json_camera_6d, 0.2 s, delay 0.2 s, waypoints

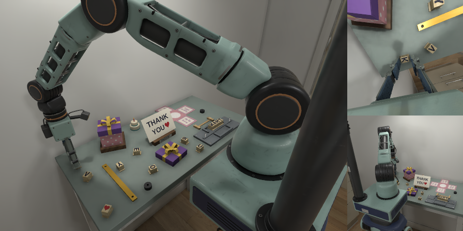R -362 160 732, 4 86 51, 61 39 -69, 35. Base. Camera 1358, -3 -86 -51
{"arm": {"position": [-0.362, 0.160, 0.732], "rotation": [0.795, -0.338, 0.504, 0.606, 0.388, -0.694], "gripper": 0.035}, "base": [0.000, 0.000, 0.000]}

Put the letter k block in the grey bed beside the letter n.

{"arm": {"position": [-0.361, 0.163, 0.734], "rotation": [0.789, -0.341, 0.510, 0.613, 0.386, -0.689], "gripper": 0.000}, "base": [0.000, 0.000, 0.000]}
